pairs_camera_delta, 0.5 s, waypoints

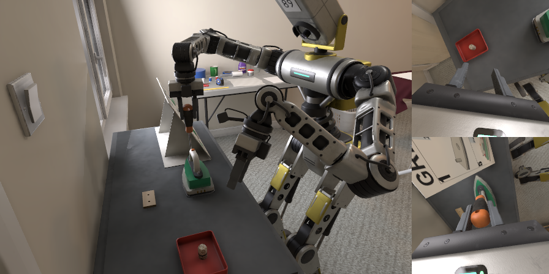R -61 -75 935, 5 90 42, 99 -9 8, 33. L 73 104 658, -33 91 24, 37 -10 92, 54. Base. Camera 574, -4 -90 -43

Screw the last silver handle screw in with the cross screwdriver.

R: position x=-5 y=-58 z=-37 rotation rx=+0.1 ry=-5.3 rz=-3.5 grip=-32 | L: position x=+0 y=+0 z=+0 | base forward=+0 left=+0 turn_left=+0.0
